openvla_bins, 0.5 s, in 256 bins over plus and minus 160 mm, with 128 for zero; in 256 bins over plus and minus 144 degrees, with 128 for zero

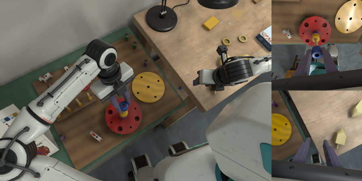R 276 -31 797, -6 9 99, 100 5 5, 42. L -46 53 684, 15 56 82, 74 -61 28, 33. Base. Camera 871, 7 -34 -94

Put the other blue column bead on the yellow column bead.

128 128 128 128 128 128 84 127 131 136 128 128 128 46 128 128 128
